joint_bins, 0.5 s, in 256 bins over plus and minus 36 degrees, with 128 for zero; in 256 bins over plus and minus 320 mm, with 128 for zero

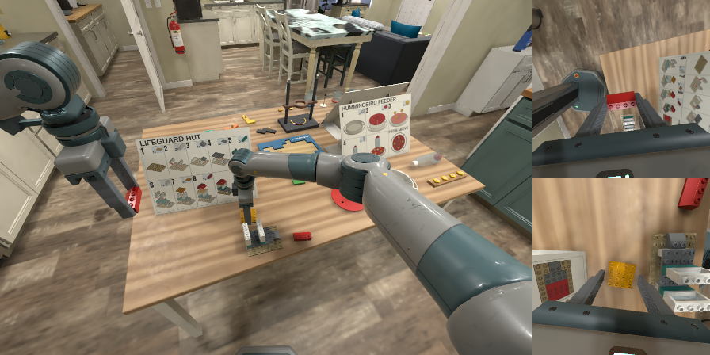R joints 73 2 -96 70 -104 78 -26, 624 74 28, 0 0 -100, -100 -10 0, 78. L joints 105 63 -87 133 -74 97 -4, 431 304 348, 0 0 -100, 96 27 0, 63. Torso joints 762. Base. Head 0 45. Camera 138 3 710, 71 0 -71, 0 -100 0

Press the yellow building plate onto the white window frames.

126 127 127 124 128 126 126 75 128 128 128 128 128 128 128 105 128 128 128 128 128 128
